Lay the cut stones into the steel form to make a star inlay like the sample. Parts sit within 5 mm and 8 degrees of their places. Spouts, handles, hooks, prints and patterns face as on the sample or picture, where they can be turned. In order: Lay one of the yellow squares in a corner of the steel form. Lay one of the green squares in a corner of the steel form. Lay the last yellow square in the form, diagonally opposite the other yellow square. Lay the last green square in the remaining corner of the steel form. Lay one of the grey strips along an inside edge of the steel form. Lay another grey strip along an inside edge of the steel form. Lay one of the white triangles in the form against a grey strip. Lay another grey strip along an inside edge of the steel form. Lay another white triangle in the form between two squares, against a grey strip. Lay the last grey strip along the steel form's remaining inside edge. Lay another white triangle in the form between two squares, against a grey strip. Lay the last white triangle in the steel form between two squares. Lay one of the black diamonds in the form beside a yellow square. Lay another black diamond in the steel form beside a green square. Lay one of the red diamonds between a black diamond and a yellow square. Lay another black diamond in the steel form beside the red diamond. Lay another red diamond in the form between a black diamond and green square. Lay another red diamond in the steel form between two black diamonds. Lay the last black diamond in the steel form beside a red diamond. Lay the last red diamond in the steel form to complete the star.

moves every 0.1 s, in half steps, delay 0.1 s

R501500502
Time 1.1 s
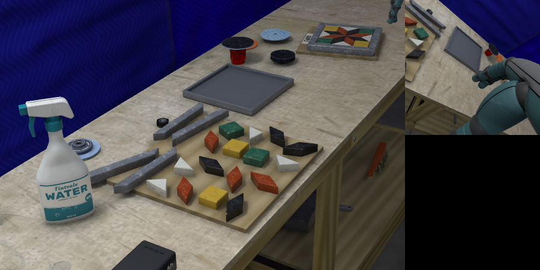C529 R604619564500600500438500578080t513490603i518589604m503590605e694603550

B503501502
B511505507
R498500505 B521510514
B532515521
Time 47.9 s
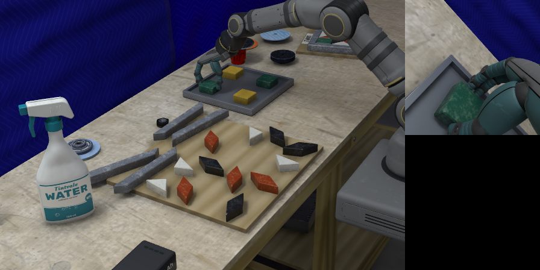C529 R499694665500600499418500558042t512511604i520565605m505565605e577626600

Rt500499500i500501500
R502498501t500499500i500502500m500502500
R502494501t500498500i500502500m500503500
R502482501t500495500i500506500m500506500
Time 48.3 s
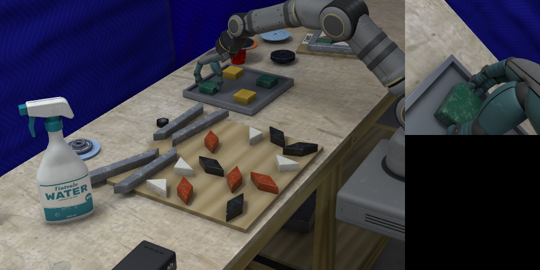C529 R499694665500600499418500558047t512508605i521567605m506568606e577626600

R498470499t501497500m500505500
R493458482t501499500
R486454462m500501500
R476458435
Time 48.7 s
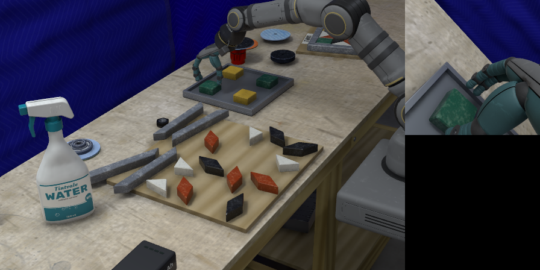C529 R498688662500600499418500558054t512506605i521572605m506573605e577624597

R469466414
R462480397
R459492385
R455502379500498500500
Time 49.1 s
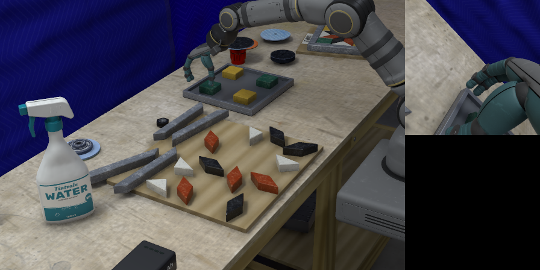C529 R491683643500600499418500558054t513506605i521572605m506573605e577619587

R455506379
R460510390
R464512404
R473512425
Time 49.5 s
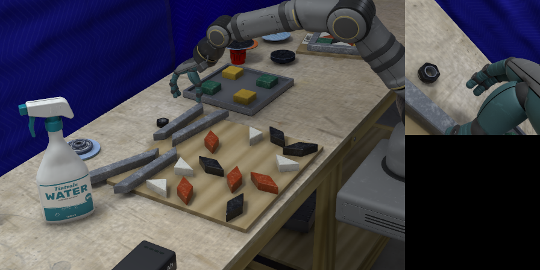C529 R484685622500600500418500557054t513506605i520572605m506573605e575619577

R479508447
R489504472
R496500489
hold
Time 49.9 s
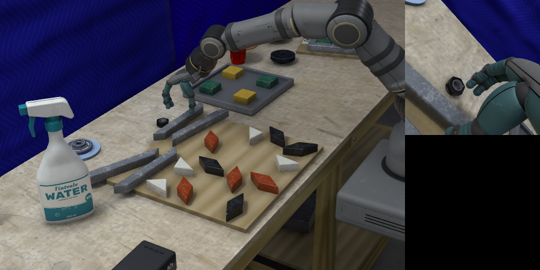C529 R481686615500600500418500557054t513506605i521572605m506573605e574620573

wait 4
R502498504
hold
hold
hold
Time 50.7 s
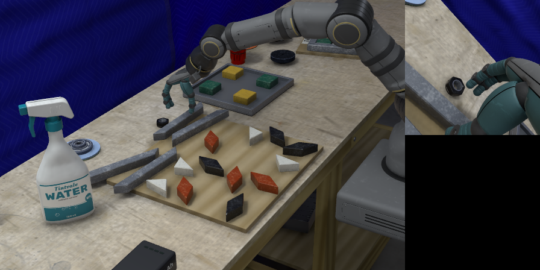C529 R481686615500600500418500557054t513506605i521572605m506573605e574619573

R502504501t500503500i499497500m500497500
R502508501t500508500i499491500m500491500
R500510500t500512500i500488500m500488500
R500510500t500504500i500498500m500498500
R500510500503500500500i500499500m500498500
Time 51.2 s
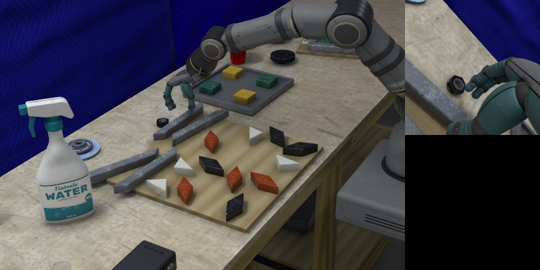C529 R481688615500600500418500557036t513515605i520563605m506563606e574620573

R502510501t500503500i500497500m500497500
R500510500t500505499m500496499
R500510500t501512498i500493499m500494498
R502516501t500502500i500499500m500499500
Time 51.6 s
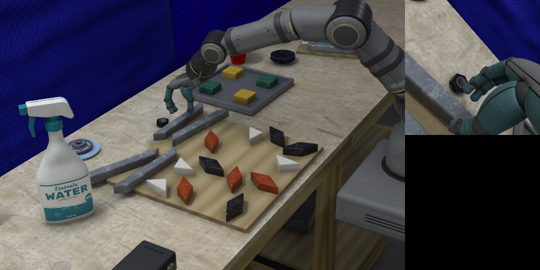C529 R481689615500600501418500557031t513517604i520561605m506561605e573620573

R502520501t500504500i500497500m500497500
R502520501t499497501i500502500m500501501
R500514503i500501500
hold
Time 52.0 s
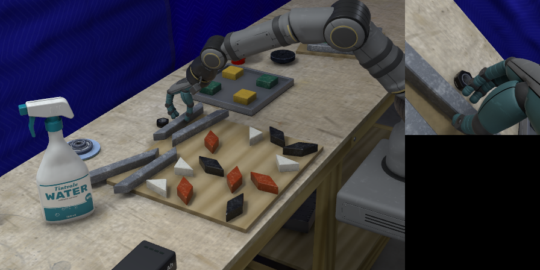C529 R481693615500600501418500557026t513521604i520559605m506559605e572621573

R500502503
Rt500499500
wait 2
Rt500505500i500495500m500495500
hold
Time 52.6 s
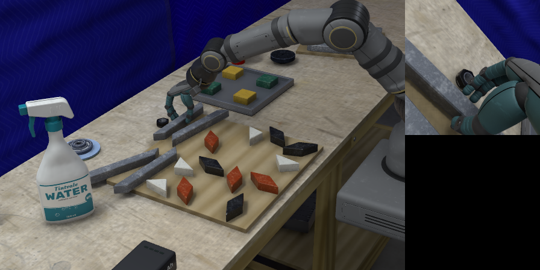C529 R481694615500600501418500557027t512519605i520559605m506559605e572621573

Rt500505500i500495500m500495500
Rt501500500i500495500m500495500
Rt500499500i500495500m500497500
Rt500506499i500498500m500498499
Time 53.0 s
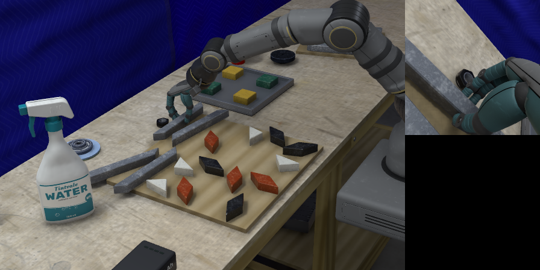C529 R481694615500600501418500557020t513521605i520553606m506554606e572621573

Rt501516495i499496498m499495497
Rt502525492i498493497m499492496
Rt503524491i498490496m499490495
Ri498489496m500489495
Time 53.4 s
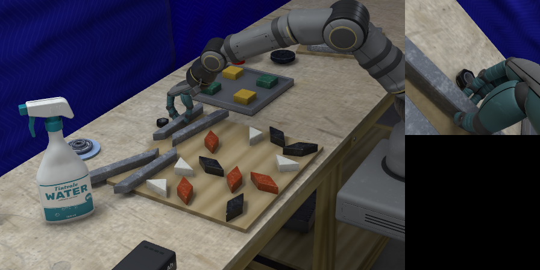C529 R481694615500600501418500557017t513525604i520554605m505554605e572621573

R502494501t502522492
R502484501
R500472500
R500460500
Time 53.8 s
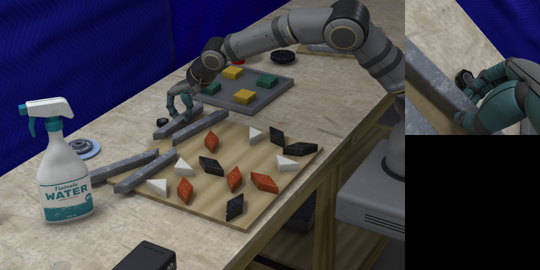C529 R481691615500600501418500557017t513524604i519554605m506554605e573621573

R503458510
R510456527
R515462551e508494519
R521470573e506498529
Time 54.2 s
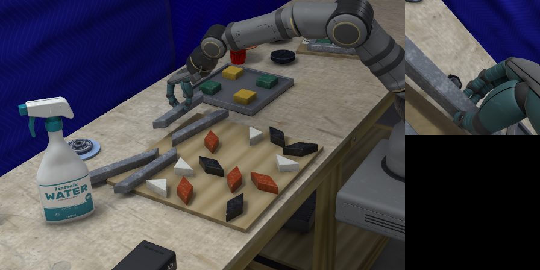C529 R482684619500600501418500557017t513524604i519554605m506554605e575619575

R527482590e505502541
R531488606e505506551
R534494612e501510556
R533496617
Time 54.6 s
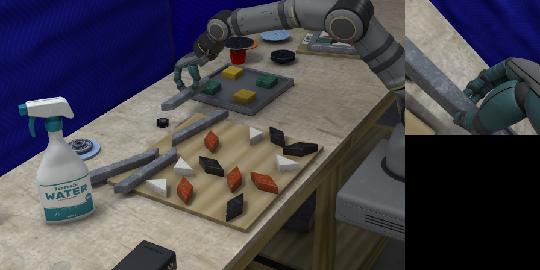C529 R487682637500600501418500557017t513524604i519554605m506554605e575620583

R534498618
R536498616
R536500616
R534504615
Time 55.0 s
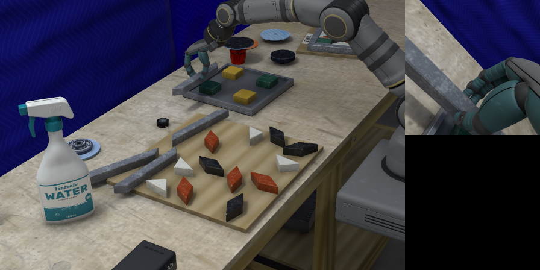C529 R494682659500600501418500557017t513524604i519554605m506554605e575625595

R532510608499500502500
R530514597
R523514580
R517510560
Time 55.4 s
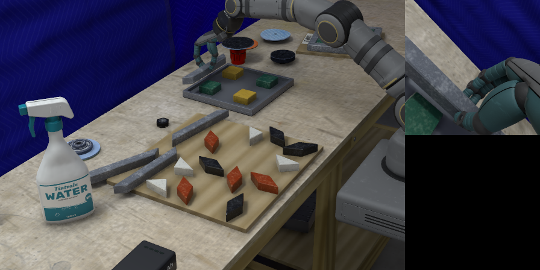C529 R499685678500600500418500557017t513524604i519554605m506554605e575634608

R511506538
R507502520
hold
hold
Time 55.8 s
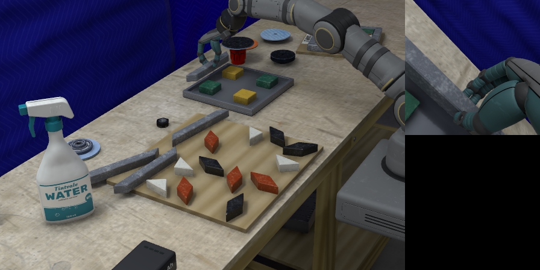C529 R500686683500600500418500557017t513524604i519554605m506554605e575639611

hold
R501496498
R501498498
R500506497500502500500
R501514496
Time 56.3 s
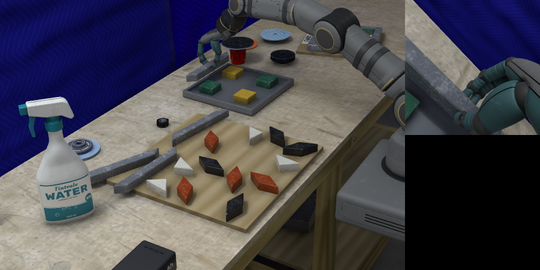C529 R500687683500600500418500557017t513524604i519554605m506554605e575638611

R502516497503502500500
R502514497
R504510498
R504510498
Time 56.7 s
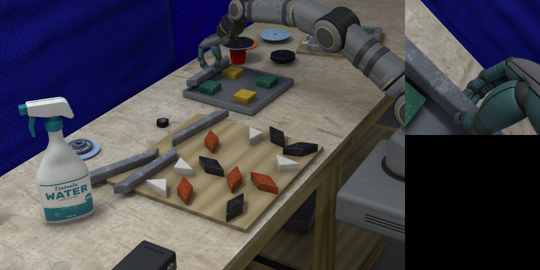C529 R501690682500600501419499558017t513524604i519554605m506554605e575637610

R504510498
R501512498
R500510500
R500508500
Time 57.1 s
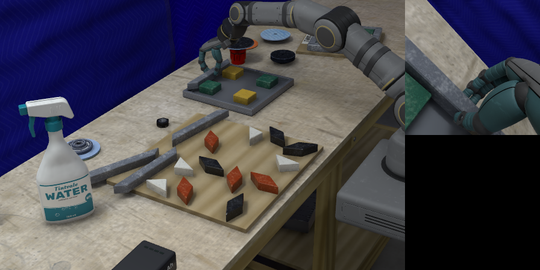C529 R501692682500600501419499558017t512524604i519554605m506554605e575637610

hold
R500500500
hold
hold
R500500500t501512497i500495499m499495498
